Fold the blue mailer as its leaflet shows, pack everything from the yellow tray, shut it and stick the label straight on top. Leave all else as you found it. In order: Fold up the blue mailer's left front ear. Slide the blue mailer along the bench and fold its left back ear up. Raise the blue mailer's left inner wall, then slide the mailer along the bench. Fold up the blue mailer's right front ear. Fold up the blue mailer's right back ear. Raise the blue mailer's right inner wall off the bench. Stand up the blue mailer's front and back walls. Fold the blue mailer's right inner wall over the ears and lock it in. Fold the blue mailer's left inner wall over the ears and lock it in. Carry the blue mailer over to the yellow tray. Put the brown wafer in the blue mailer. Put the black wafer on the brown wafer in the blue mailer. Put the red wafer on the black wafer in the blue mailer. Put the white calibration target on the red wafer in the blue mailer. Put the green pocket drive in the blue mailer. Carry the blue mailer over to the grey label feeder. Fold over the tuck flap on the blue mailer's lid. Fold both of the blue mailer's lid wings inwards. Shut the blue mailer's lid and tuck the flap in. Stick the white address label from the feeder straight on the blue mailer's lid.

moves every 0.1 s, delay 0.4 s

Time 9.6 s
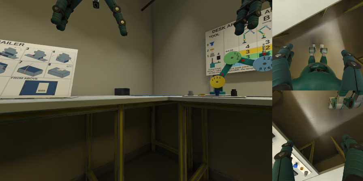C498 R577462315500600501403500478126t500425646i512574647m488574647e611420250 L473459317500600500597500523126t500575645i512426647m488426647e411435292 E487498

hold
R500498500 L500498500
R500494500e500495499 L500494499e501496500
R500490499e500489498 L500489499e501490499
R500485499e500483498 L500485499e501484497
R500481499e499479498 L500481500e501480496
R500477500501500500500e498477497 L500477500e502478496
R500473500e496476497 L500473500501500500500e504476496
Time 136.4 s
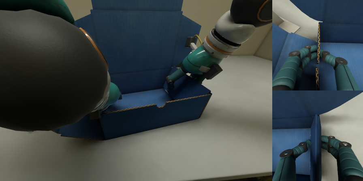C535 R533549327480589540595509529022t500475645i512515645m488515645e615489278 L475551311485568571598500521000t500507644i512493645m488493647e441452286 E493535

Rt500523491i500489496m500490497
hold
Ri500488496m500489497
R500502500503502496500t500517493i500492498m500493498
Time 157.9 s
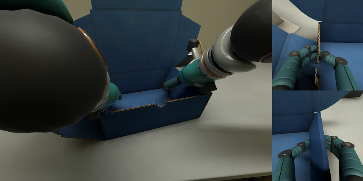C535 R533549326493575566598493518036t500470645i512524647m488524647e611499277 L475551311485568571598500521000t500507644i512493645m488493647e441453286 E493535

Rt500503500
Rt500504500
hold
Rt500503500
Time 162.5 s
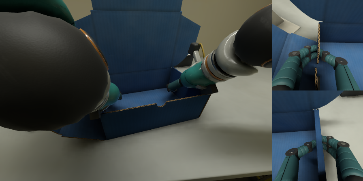C535 R534551327489575565598496522004t500491642i512512645m488512645e613499276 L475551311485568571598500521000t500507644i512493645m488493647e441453287 E493535

hold
Rt500499501m500497499
Ri500496499
Rt500499500
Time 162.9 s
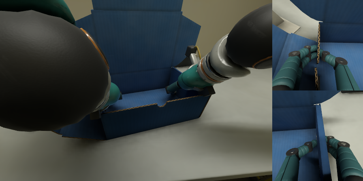C535 R533553326492577563598494520006t500491643i512514646m488514646e612500277 L475551311485568571598500521000t500507644i512493645m488493647e441453287 E493535

Ri500497499
Rt500501500i500496499m500496500
R503512502t500502499i500495498m500495499 L499512500
R503510502i500494498
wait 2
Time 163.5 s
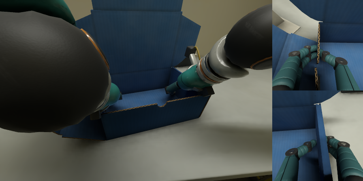C535 R533553326492577563598494520008t500489644i512515647m488515646e611500277 L475551311484568571598500522000t500507644i512493645m488493647e441453287 E493535

R500501502500500500500
hold
R500502502t500502499m500495499 L498512500
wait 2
Rt500502500
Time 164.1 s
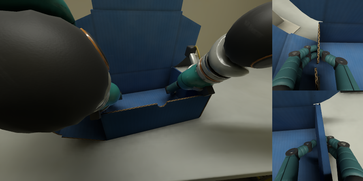C535 R533553326495578562598492518007t500490643i512514646m488514646e610500278 L475551311484568571598500522000t500507644i512493645m488493647e441453286 E493535

R500503501501498502500
R500505501502497505500m500495498 L498513500
R501506501503496506500t500502499i500495498
R502508501i500494498m500493498
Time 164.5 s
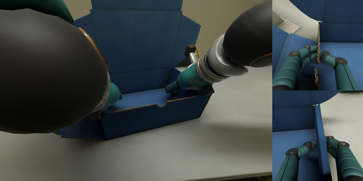C535 R533553326494577563598493519006t500490643i512513646m488514646e610500277 L475551311484568571598500521000t500507644i512493645m488493647e441453286 E493535

R503509501i500493498
R503510501
R503509501502497504500t500501500
R503505501502496505500m500493498
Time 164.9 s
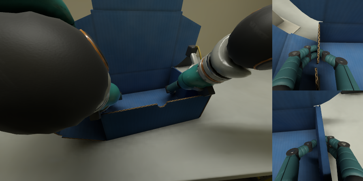C535 R533553326490576564598495520007t500491643i512515647m488515646e612500276 L475551311485568571598500521000t500507644i512493645m488493647e441453286 E493535

R503501501
R503498501502496505500t500502499
R503495502
R502495502502496504500 L498512500
R501498501t500503499 L498511500
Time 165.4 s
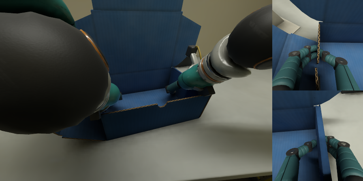C535 R533553326490577563598496520007t500490643i512515647m488515647e612500276 L475551311485568571598500521000t500507644i512493645m488493647e441453286 E493535

Rt500504499
L499512500
Rt500505498
hold
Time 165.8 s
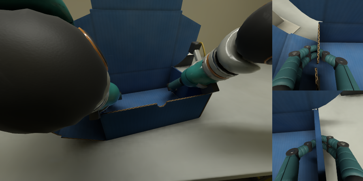C535 R534551326487576564597498522006t500490644i512513646m488513646e614498275 L475551311485568571598500521000t500507644i512493645m488493647e441453286 E493535

Rt500505498
hold
hold
hold
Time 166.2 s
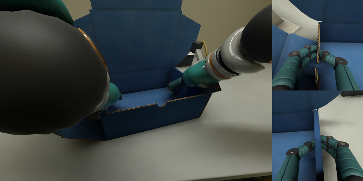C535 R534550326485575564597499524006t500490644i512512646m488513646e615497274 L475551311485568571598500521000t500507644i512493645m488493647e441453286 E493535

R499501501
R499500501
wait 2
R499504501
R499507501
R499509501t500504498i500496499m500496499
R500511501
R500514501t500503499
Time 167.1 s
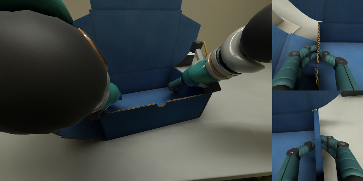C535 R534550326485575564597499524005t500490644i512513646m488513646e615497274 L475551311485568571598500521000t500507644i512493645m488493647e441453286 E493535

R500516501t500501499i500494498m500495498
R500518501501501500500
R500518501t500501500
R500518501i500495498m500495499
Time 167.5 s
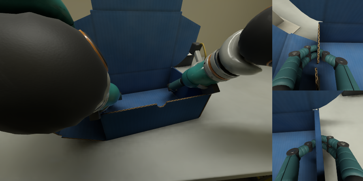C535 R533551327485575564597499524005t500491644i512513647m488513646e615498274 L475551311485568571598500521000t500507644i512493645m488493647e441453286 E493535

hold
hold
R500518502 L498511500
R500519502
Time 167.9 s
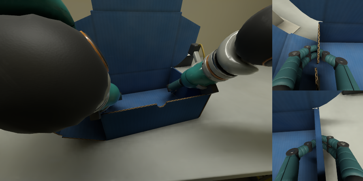C535 R533552327486576563597499523006t500490643i512513647m488513646e614498275 L475552311485568571598500521000t500507644i512493645m488493647e441453287 E493535

R501519502
R501520502
hold
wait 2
R501520503t500505498i500492497m500492497
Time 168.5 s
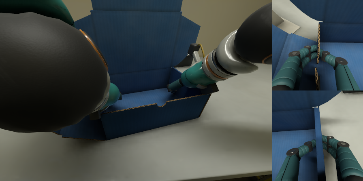C535 R534552327486577562597499524006t500490644i512513647m488514647e614498275 L475551311485568571598500521000t500507644i512493645m488493647e441453287 E493535

Rt500510495i500488495m500488495
Rt500510495i500487495
R501521503t500510495m500488495
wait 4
L499512500
hold
hold
R501518502t500505498i500494498m500494498
R501516502t500499500i500499500m500499500
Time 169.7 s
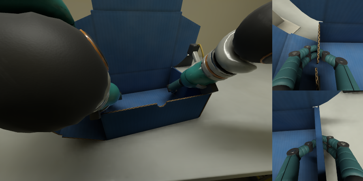C535 R534552327487578562597498523004t500492643i512513646m488513646e614498276 L475551311484568571598500522000t500507644i512493645m488493647e441453287 E493535

R501513502t500498500i500501500m500501500
R501510502t500497500i500502500m500502500
R500508502t500497500i500503500m500503500
R501505502t500494501i500505500m500505500
R501503502t500493501
R501502502t500494501i500502500m500502500 L498512500
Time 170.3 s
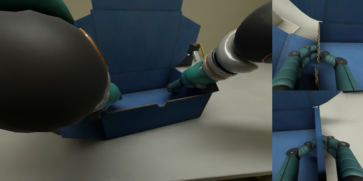C535 R533552326487578562597498523008t500489644i512515647m488515647e614498275 L475551311485568571598500521000t500507644i512493645m488493647e441453287 E493535

R501500501t500496501
R501500501
R500500501501500500500
R500500501 L498513500
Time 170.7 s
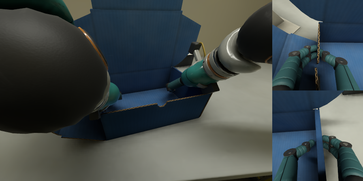C535 R533551326486576563597499523019t500483645i512519647m488519647e614498275 L475551311485568571598500521000t500507644i512493645m488493647e441453286 E493535

L498514500
hold
hold
hold
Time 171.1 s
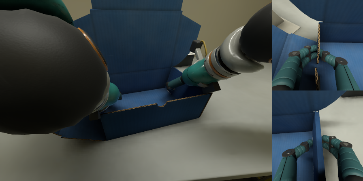C535 R533550327486575565597499523023t500479646i512519647m488520647e615498274 L475551311485568571598500521000t500507644i512493645m488493647e441453286 E493535

hold
R500503500
R501504500 L498513500
hold
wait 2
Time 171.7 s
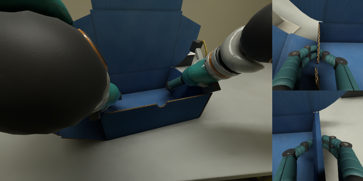C535 R533550327486575565597499523023t500479646i512519647m488520647e615498274 L475551311485568571598500521000t500507644i512493645m488493647e441453286 E493535

R500502501498499500500i500495500m500494500
R500503500
R500503500498499501500i500495500m500494500
Ri500495500m500494500
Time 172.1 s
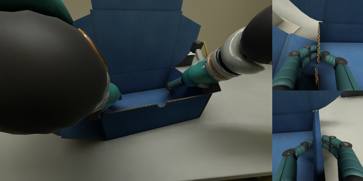C535 R534550326486575565597499523023t500479646i512519647m488520647e615498274 L475551311485568571598500521000t500507644i512493645m488493647e441453286 E493535

R500502501499500500500i500495500m500499500
Ri500499500m500498499
Rt500504499i500498499m500496498
R499503501t500507498i500496498m500493498
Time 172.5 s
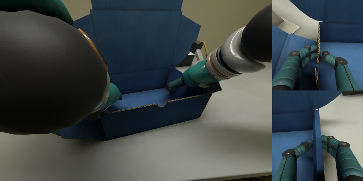C535 R534551326484576563597500524018t500479646i512514647m488514647e615497274 L475551311485568571598500521000t500507644i512493645m488493647e441453286 E493535

Rt500508497i500494497m500493497 L498512500
Ri500494498m500492498
Rt500504499i500494498
Ri500494498m500493498
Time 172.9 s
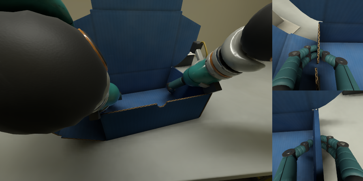C535 R534551326485576563597500524015t500480645i512513647m488513647e615497274 L475551311485568571598500521000t500507644i512493645m488493647e441453286 E493535

Rm500493497
hold
hold
R498504500t500501500
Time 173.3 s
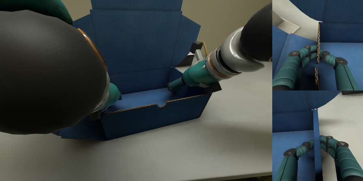C535 R534551326485577562597499524009t500485644i512511646m488511647e615497274 L475551311485568571598500521000t500507644i512493645m488493647e441453286 E493535

R498507500m500494498
R498510500501500500500t500500499i500496499
R498513500t500499500m500495498
R498515500501500501500t500501500i500497499m500496499
R498517501503500501500
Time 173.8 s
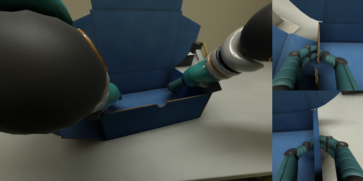C535 R534551326485577563597499524008t500486644i512511646m488511646e615497274 L475551311485568571598500521000t500507644i512493645m488493647e441453286 E493535

R498518502504500501500
R499519502505500501500e499511496
R499519503506501501500e499504500 L499512501
R500519504e499500503
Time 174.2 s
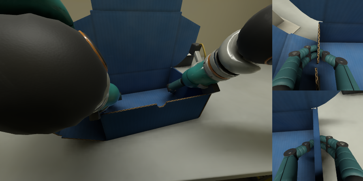C535 R534552327485577563597499524009t500485644i512511646m488511646e615498274 L475552311485568571598500521000t500507644i512493645m488493647e441453286 E493535

Ri500497499e499505499 L499511501
hold
hold
hold
